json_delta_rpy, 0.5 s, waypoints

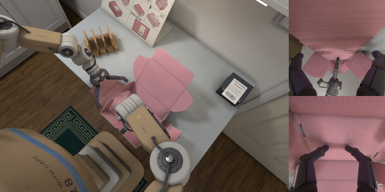R 394 -5 860, 22 1 -98, 0 100 1, 44, tips 0 -30 146, 0 30 147. L 394 168 861, 0 -70 -72, 100 -1 0, 126, tips 0 96 131, 0 -94 133. Base. Camera 256 -121 1670, 27 20 -94, 67 -74 4

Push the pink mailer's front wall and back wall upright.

{"right": {"position": {"x": -0.7, "y": 0.4, "z": -7.3}, "rotation": {"roll": 1.4, "pitch": 0.4, "yaw": 0.3}, "grip": 0.37, "thumb": {"thumb_x": 0.0, "thumb_y": -3.4, "thumb_z": 1.7}, "index": {"index_x": 0.0, "index_y": -0.4, "index_z": 0.2}}, "left": {"position": {"x": -0.6, "y": -39.3, "z": -12.4}, "rotation": {"roll": -0.4, "pitch": -0.1, "yaw": 0.0}, "thumb": {"thumb_x": 0.0, "thumb_y": -0.4, "thumb_z": 0.2}, "index": {"index_x": 0.0, "index_y": -1.0, "index_z": 0.0}}, "base": {"forward": -0.2, "left": 0.3, "turn_left": 0.0}}
